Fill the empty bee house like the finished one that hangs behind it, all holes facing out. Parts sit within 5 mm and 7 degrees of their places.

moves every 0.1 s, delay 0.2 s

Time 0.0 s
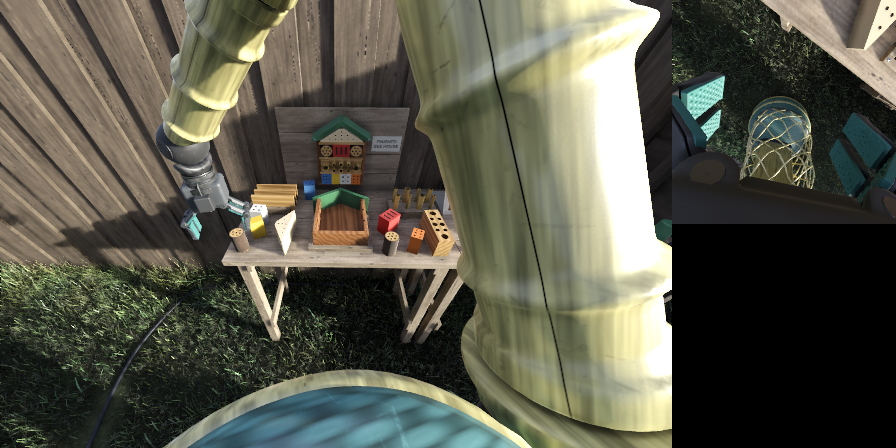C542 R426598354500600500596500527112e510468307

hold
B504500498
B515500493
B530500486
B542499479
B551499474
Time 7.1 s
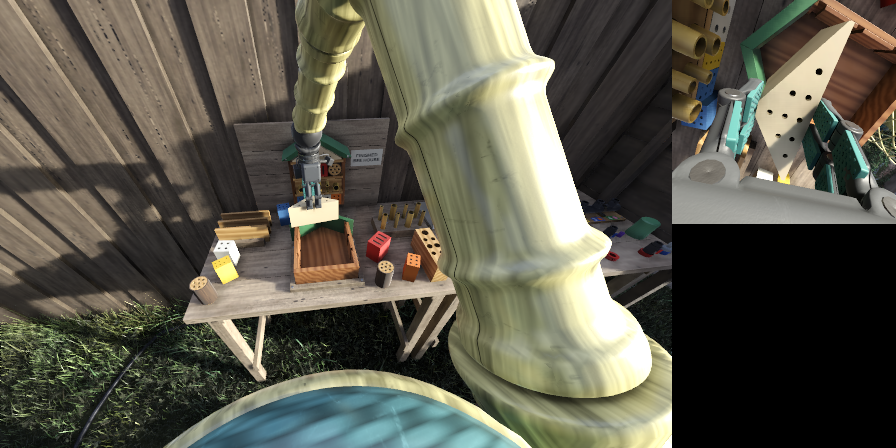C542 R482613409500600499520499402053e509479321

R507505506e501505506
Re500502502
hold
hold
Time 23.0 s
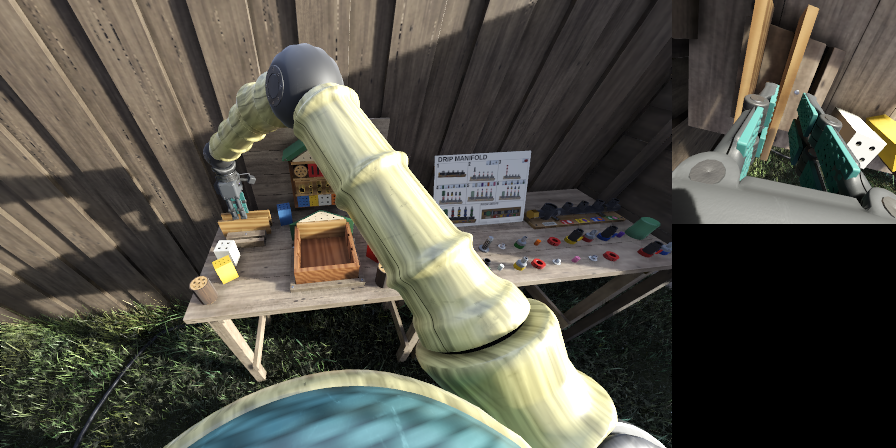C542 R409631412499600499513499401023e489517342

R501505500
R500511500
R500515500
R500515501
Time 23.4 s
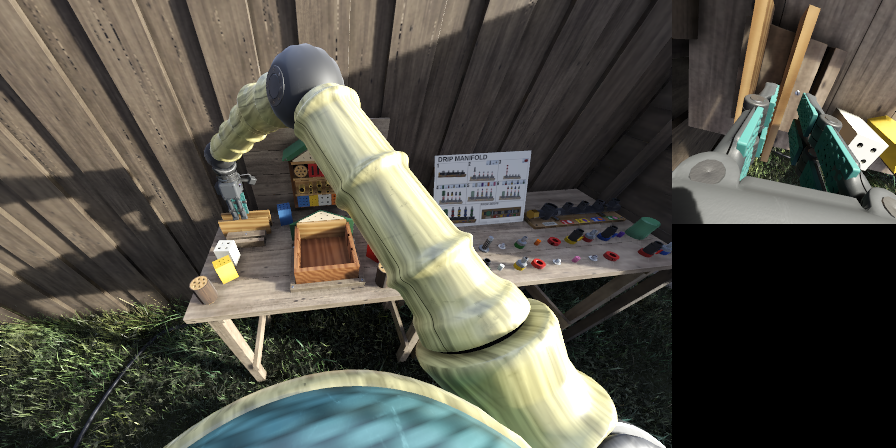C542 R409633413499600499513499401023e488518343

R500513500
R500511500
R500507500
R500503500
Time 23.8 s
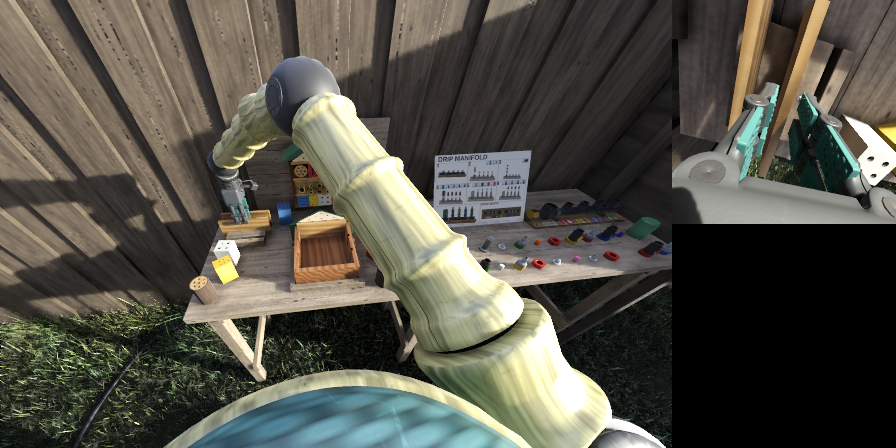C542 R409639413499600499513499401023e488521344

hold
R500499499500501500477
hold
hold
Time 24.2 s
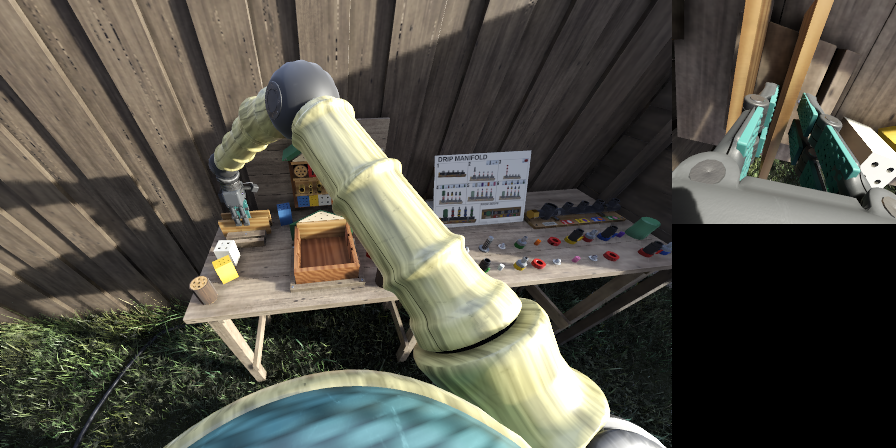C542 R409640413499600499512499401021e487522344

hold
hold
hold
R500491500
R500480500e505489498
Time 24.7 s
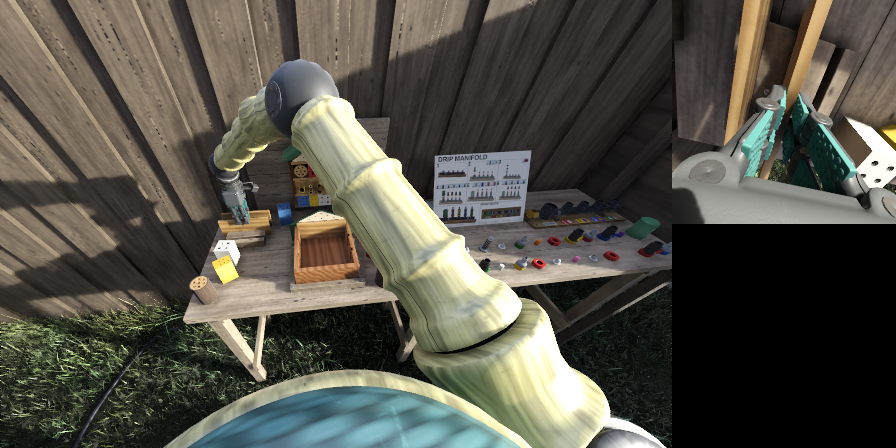C542 R409640413499600499512499401009e487522344

R500464499e507481495
R501454499e508476492
R505450499e511473490
R512453497e516471490
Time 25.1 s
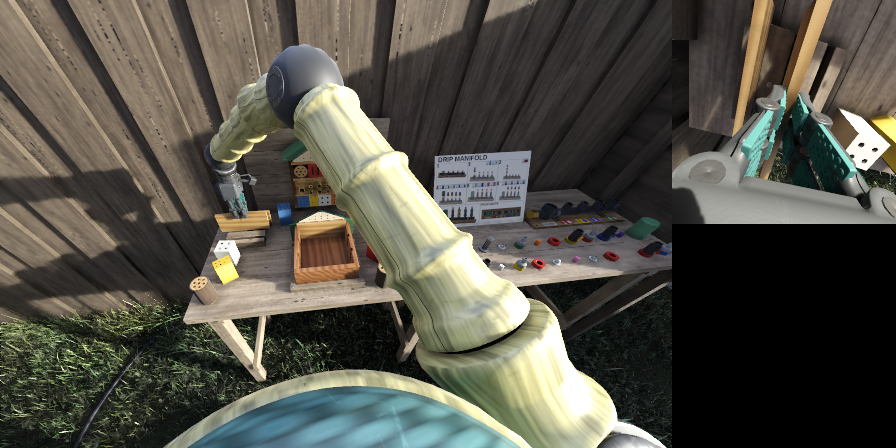C542 R409627413499600499512499401009e490514341

R527466493e524467491
R541480489e532465493
R549491487e535467494
R552497486e535470494
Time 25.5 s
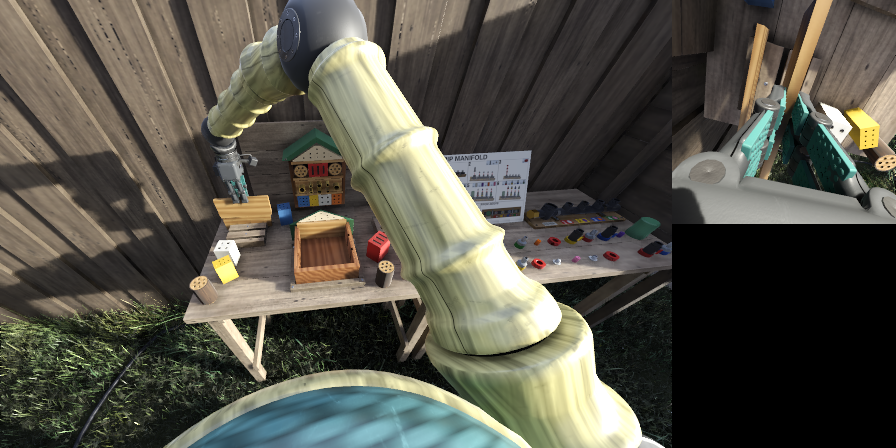C542 R418612410499600500512500401009e496504338

R551500486e535474494
R551500486e534476493
R551500486e534478492
R551499486e534480492
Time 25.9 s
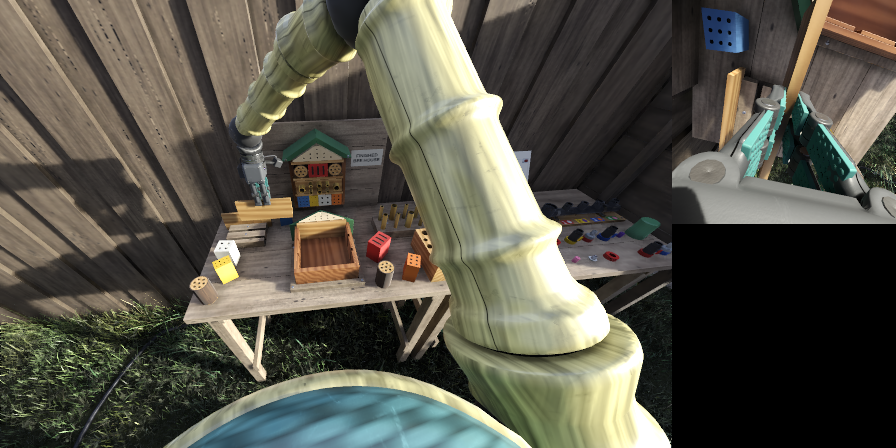C542 R439611404498600500512500401009e512490335

R550499486e534481492
R550499486e535482491
R550499486e534484491
R550500486e534486490
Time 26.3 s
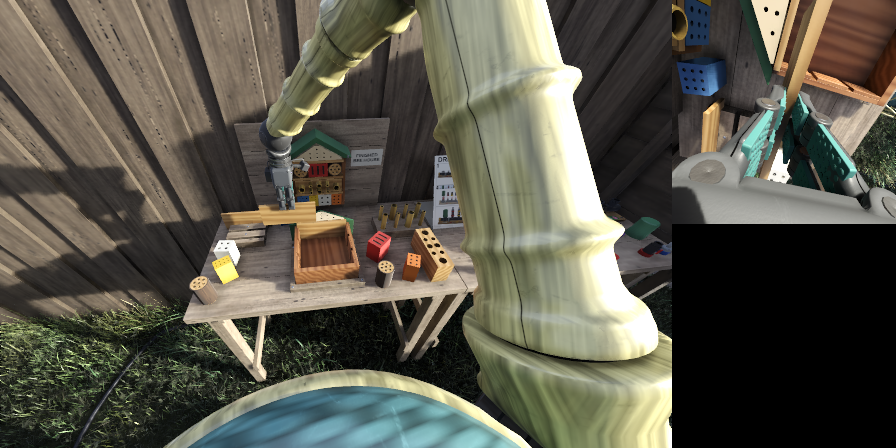C542 R461611398498600500512500401009e527481331

R549504486e531489492
R544510487e526493495
R529515492e514499501
R514517496
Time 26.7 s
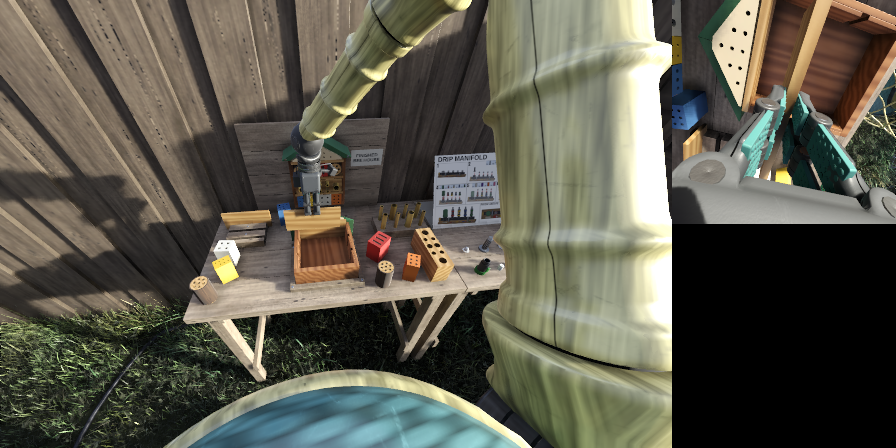C542 R483613392498600499512500401009e542475327

R504511499
hold
hold
hold
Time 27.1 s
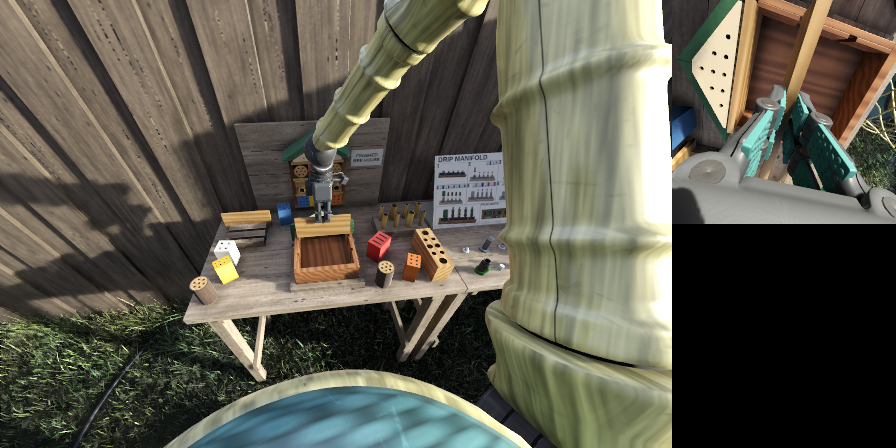C542 R489618390499600499512499401009e546475328

R499501500
R499503500
R499504500
R500505500
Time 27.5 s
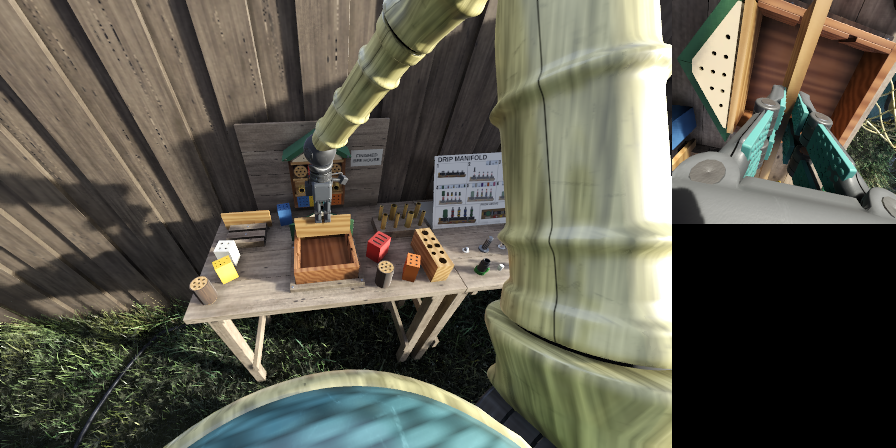C542 R488619390499600499512499401009e545475328

R500505500
R499505500
R499505500
R500505499
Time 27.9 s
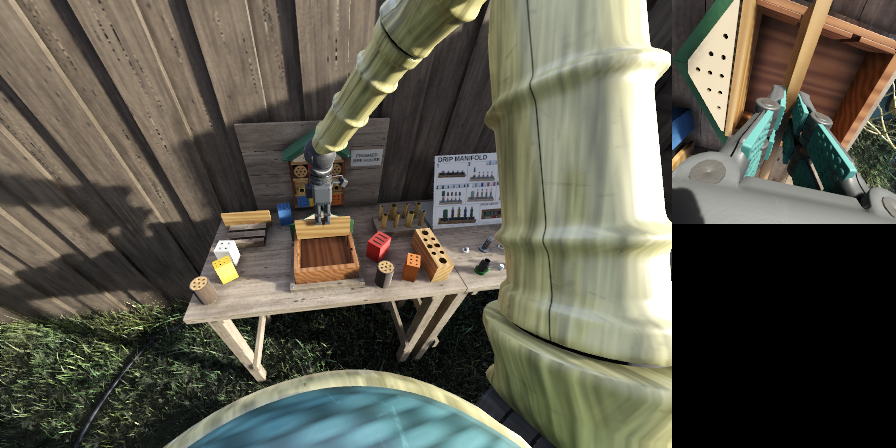C542 R488621391499600499512499401009e544476329

R500504499
R500502500
hold
hold
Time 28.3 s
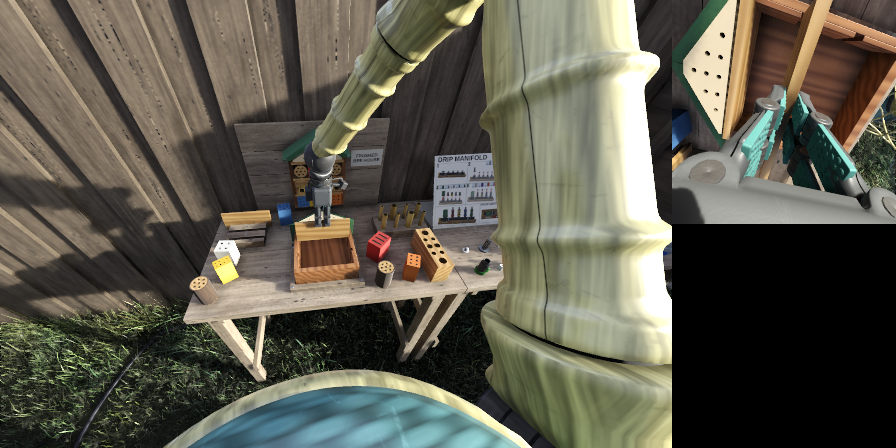C542 R488623390499600499512499401009e543477330

R500510499
R500521499e495511511
R500530500
R500531500
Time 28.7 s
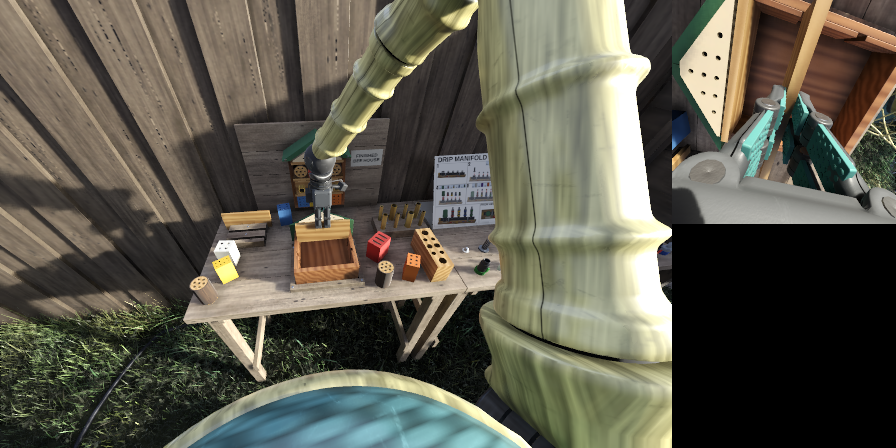C542 R488627391499600499512500401009e542479332

R500524500
R499514499
R500505499
hold
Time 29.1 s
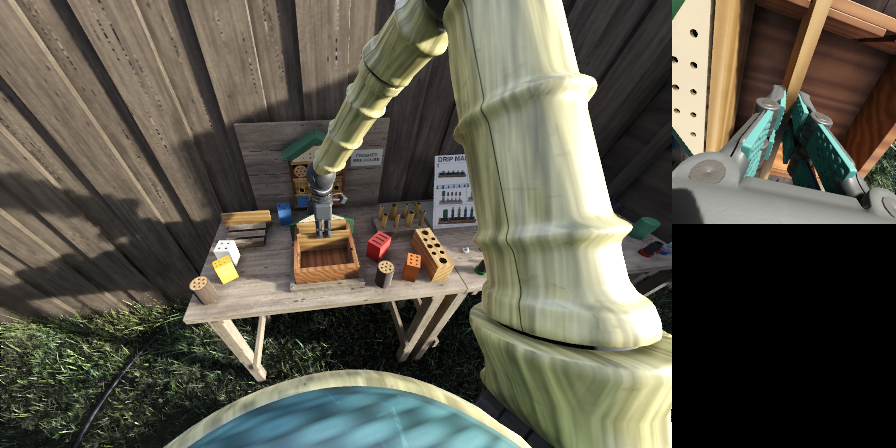C542 R488638390499600499512499401009e538484336

R500500500
hold
R499500500500500500510
R499500499500500500508
hold
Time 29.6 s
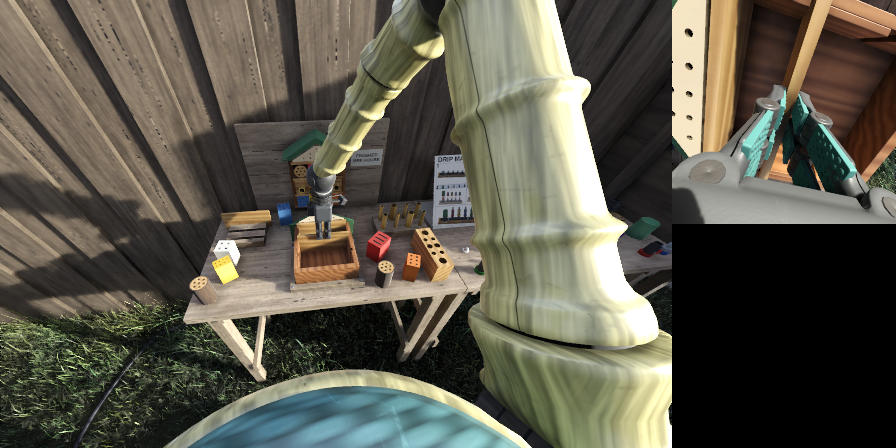C542 R488639391499600499512499401010e538485337

R500499500
hold
hold
hold
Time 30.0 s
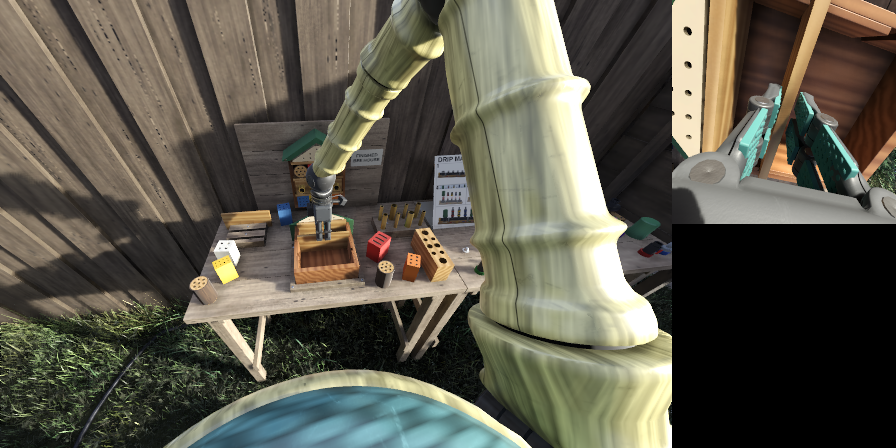C542 R488638390499600499512499401017e538485337

R500490500
R497480501e509491493
R482477506
R466483513
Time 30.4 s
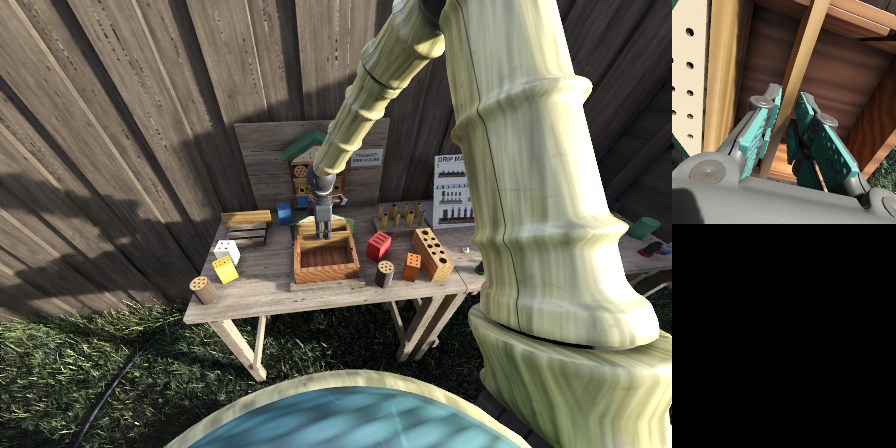C542 R488637390499600499512499401017e538484336

R454492519
R449498521500500500503e470518510
R448500521500500500500e469521511
R449500521e467522510
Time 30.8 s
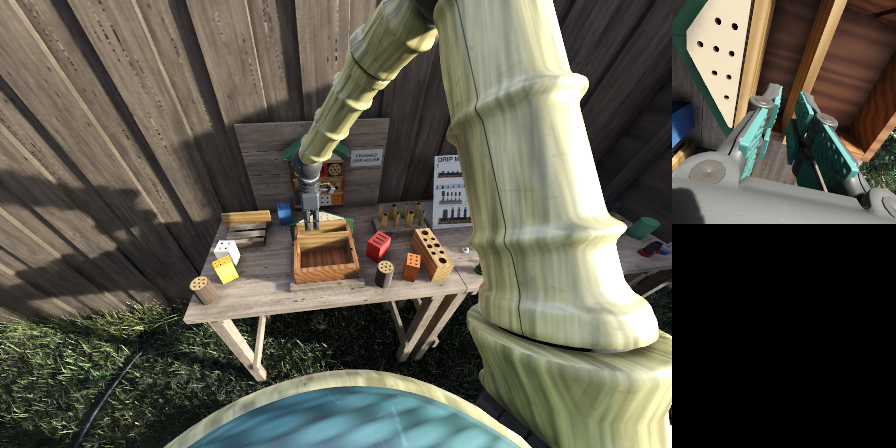C542 R473630397499600499512499401017e530487337

R448500521e467523510
R448501521e468525509
R448500521e467527508
R448500521e466528507
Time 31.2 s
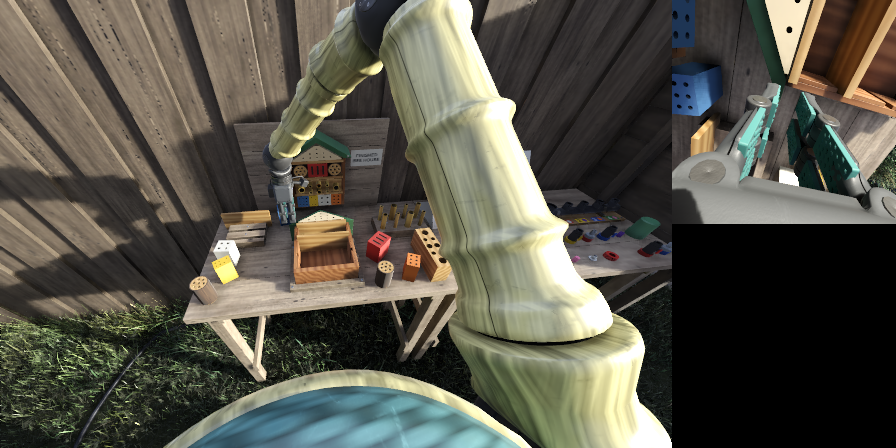C542 R453629405499600498512498401020e519494341

R447500521501500500503e466531507
R448501520
R449501520
R452501520501499501500
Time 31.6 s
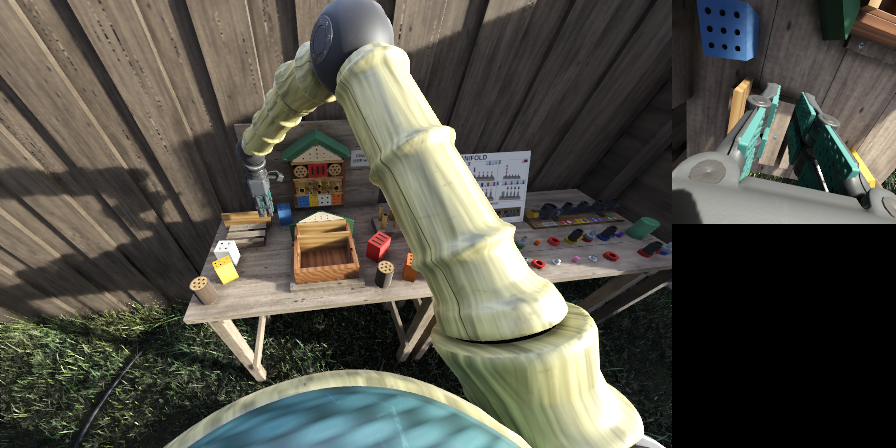C542 R431629414500600498512498401021e504507345

R462504516
R475507510
R488505505
hold
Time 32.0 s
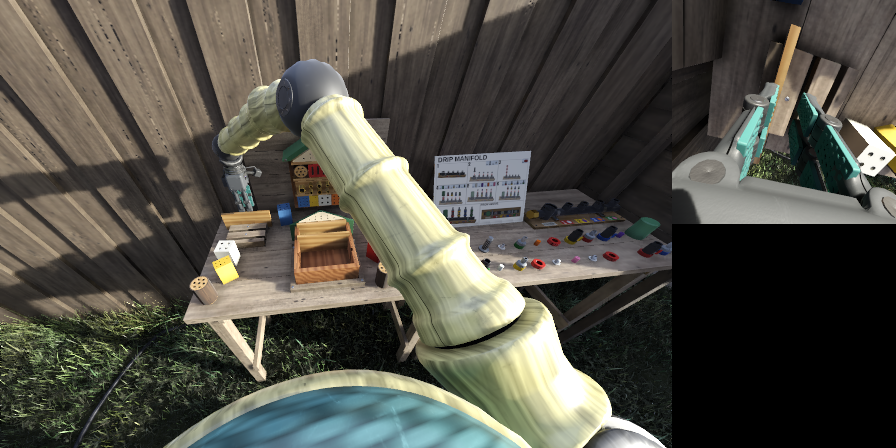C542 R410631423500600498513498401023e488526346

hold
hold
R500506500
R500511500
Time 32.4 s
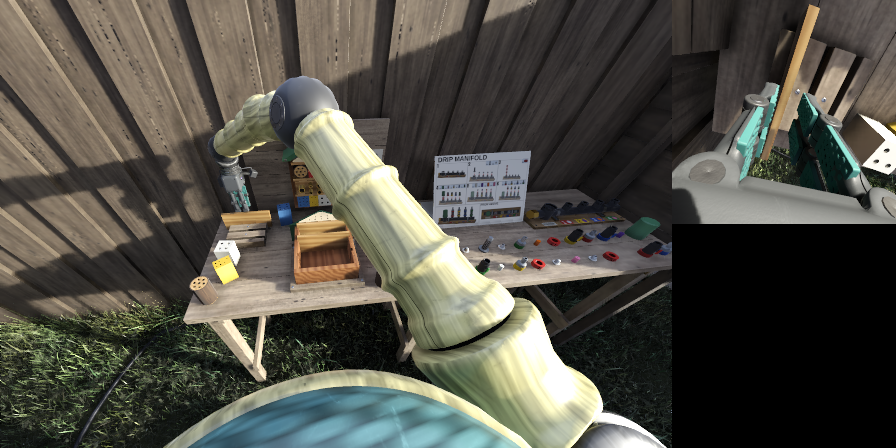C542 R408632424499600499513499401023e487527347

R500514500
R500514500
R500513500
R500511500e501507503
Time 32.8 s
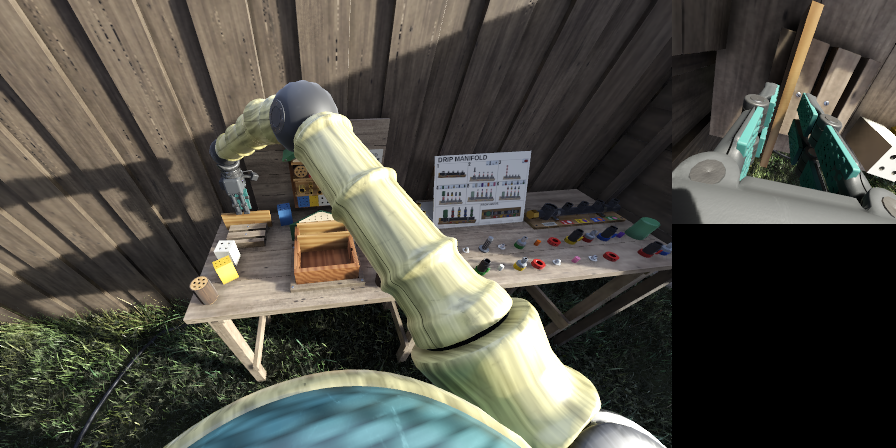C542 R408636424499600499513499401023e486530347

R500507500e503505503
hold
R501500500
R500500499500500500477
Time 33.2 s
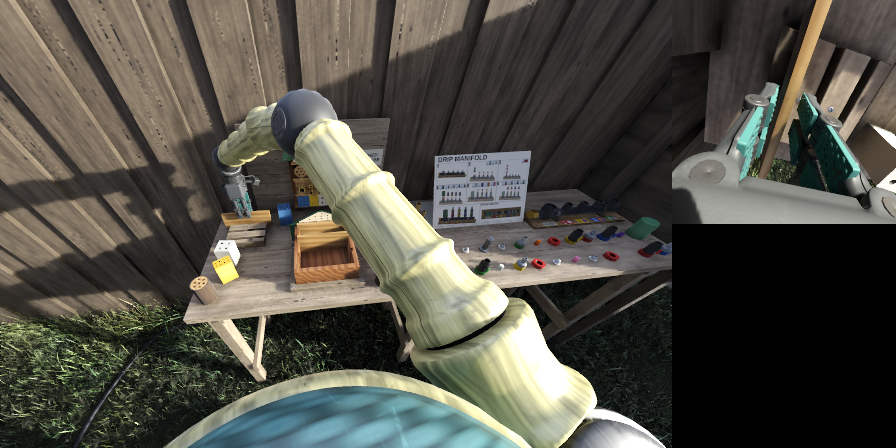C542 R408640424499600499513499401023e487532348

hold
hold
hold
hold
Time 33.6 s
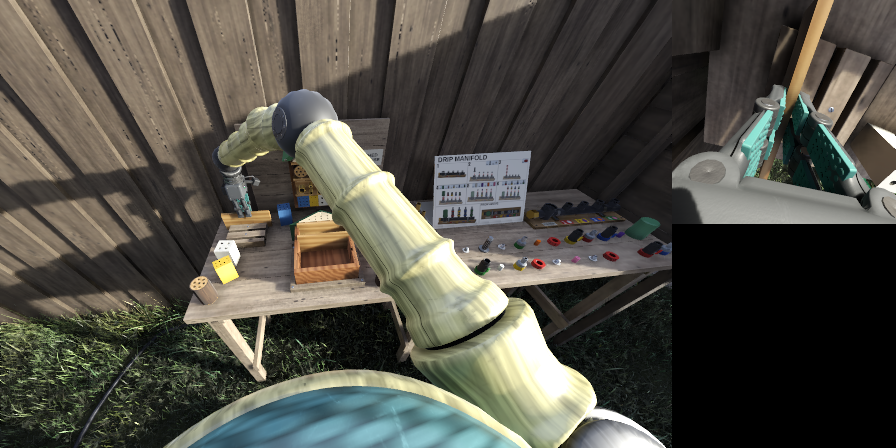C542 R408640424499600499512499401010e487532348

hold
R500490500
R500478500
R500463500
R501453499
